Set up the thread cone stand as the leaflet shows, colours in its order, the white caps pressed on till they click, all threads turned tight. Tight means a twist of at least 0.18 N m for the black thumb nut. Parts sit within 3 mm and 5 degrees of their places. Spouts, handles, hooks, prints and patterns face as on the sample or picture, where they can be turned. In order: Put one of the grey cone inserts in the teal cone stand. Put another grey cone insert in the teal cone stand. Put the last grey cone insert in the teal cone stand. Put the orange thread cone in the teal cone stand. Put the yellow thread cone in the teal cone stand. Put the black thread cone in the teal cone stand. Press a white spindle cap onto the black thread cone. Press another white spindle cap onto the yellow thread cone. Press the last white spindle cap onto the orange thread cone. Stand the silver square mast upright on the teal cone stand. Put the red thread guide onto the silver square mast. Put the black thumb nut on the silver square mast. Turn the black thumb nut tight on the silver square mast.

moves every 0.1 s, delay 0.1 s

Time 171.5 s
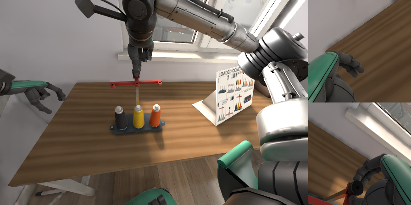C544 R488547337500600500484500599026t515526625i524569625m506566626r490542557l478541551e577519314 L406583323523597500497500400058t515490625i524417626m506417626r490460566l478460559e381541215 E472534

R501500499500445500500t500495500i500504500m500506500r500499502l500499501
R501500500501442500500i500502500r500497504l501498505
R501500501501442500500m500503500r500498506
R500499500500442500500r500500504l500499503
R500499500500441500500r500499503l500500502
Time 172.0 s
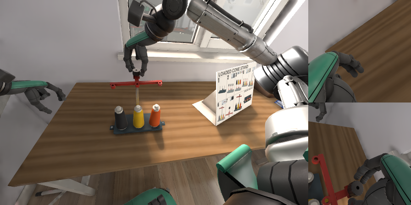C544 R488547337501600500410501543036t515522625i524572625m506572626r490540561l479539556e587526310 L406583323523597500497500400058t515490625i524417626m506417626r490460566l478460559e381541215 E472534

R500500499500441500500r500500502l500500502e481507511
R501501499500442500500r500500502
R501500499500442500500r500500502l501500502
R500500499500441500500r500500502e454500516
R499500499500441499500l500500502
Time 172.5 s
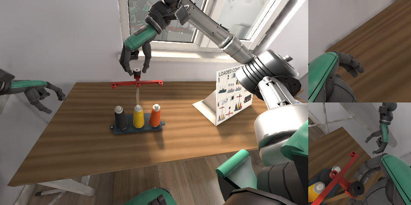C544 R489546336500600500417500444036t515521625i524572625m506572626r490540565l479539558e572528317 L406583323523597500497500400058t515490625i524417626m506417626r490460566l478460559e381540215 E472534

R499500499500454499500l500500501
R500500499500476499500
R501500500
hold
R501500500500500500500
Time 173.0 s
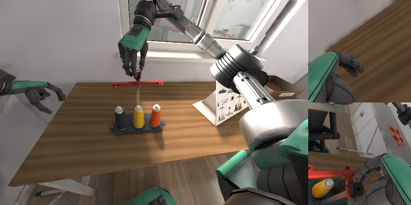C544 R488547337500600500456500410036t515521625i524572625m506572626r490540566l479539560e560528320 L406583323523597500497500400058t515490625i524417626m506417626r490460566l478460559e381541215 E472534

hold
hold
R500500500500502499500t500506500i500495500m500494500
R500499499500506500500
R500499500500515500500i500495500m500494500
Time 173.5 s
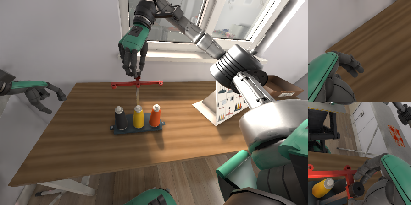C544 R488547337500600500455500411031t515524625i524570626m506569626r490540566l479539560e561528320 L406583323523597500497500400058t515490625i524417626m506417626r490460566l478460559e381541215 E472534

R501499500500525500500t500504499m500498499e526499495
R501500500500539500500t501516495i499492498m500492497r500501498l500500498
R501499500500551501500t503528490i498486496m500487494r500500497
R500499500500557501500t504530489i498485495m499485494l501500497
R500499500500559501500t504528489i498485495r500500497e541495482
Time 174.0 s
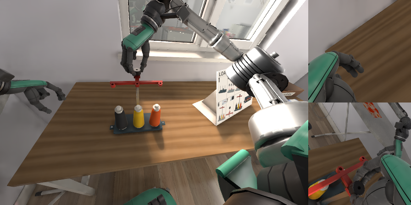C544 R489547337501600500411500455021t514530624i524565625m506565625r490540564l478539558e579528314 L406583323523597500497500400058t515490625i524417626m506417626r490460566l478460559e381540215 E472534

R500498499500559501500t504526490i498486495r500500497l501501497
R500498499500558501500t503523492i498488497m500488496
R499499500500558501500t503520494i498489497m501490497r500500497l500500498
R499499500500558501500t503517494i498491497m501492497l500500498e498486499
R499499500500559500500t503514496i499493498m500493497r500501497l500500498
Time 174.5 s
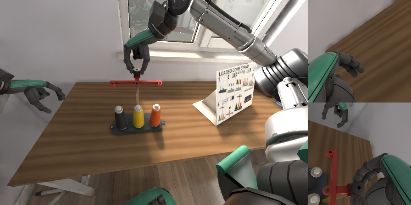C544 R488547337500600499415501553021t515530624i524565625m506565625r490540560l479540554e587523309 L406583323523597500497500400058t515490625i524417626m506417626r490460566l478460559e381540215 E472534

R499499500500559500500t502511497i499494498m500495498l500501498
R499499500501559500500t502510497
R499498500501555500500i499495498r500501498l500501499e457481513
R500498500501536499500t502511497i499494498m500494498l500501499
Rt502516496i499492498m500492497r499501499
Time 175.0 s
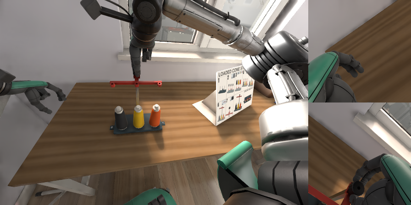C544 R488547337499600499490500600022t515529624i524565625m506565625r490541557l478541552e574518314 L406583323523597499497500400058t515490625i524417626m506417626r490460566l478460559e381541215 E472534

R501499500500503499500t502520494i498490498m500491497r499502499
Rt502521493i498489497m499490496
Rt502519494
Rt502517495i498491497m500491497
R500499499t502512497i499493498m500494498
